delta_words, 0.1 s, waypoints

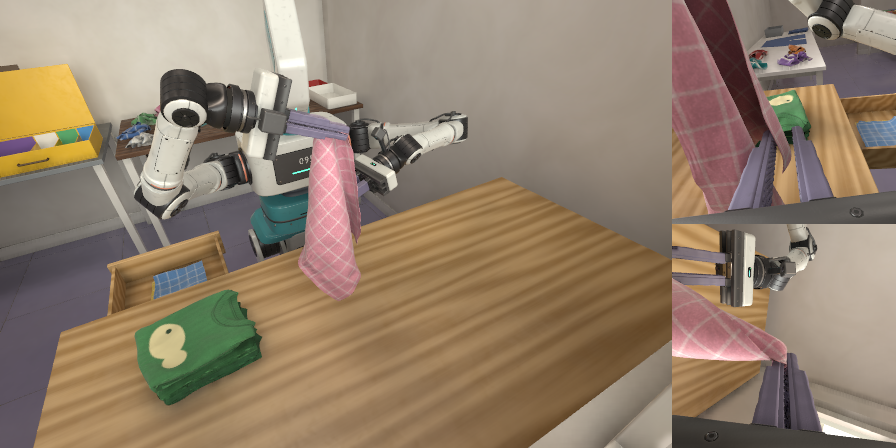R -5 214 582, 83 38 41, 34 -93 17, 2. L -45 423 659, -80 29 -52, -54 0 84, 20. Base. Camera 1450, -3 59 81, 100 6 0

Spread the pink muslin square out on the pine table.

R near 1 tipaway 0 close 2 L right 3 down 10 away 3 ccw 1 B500500499
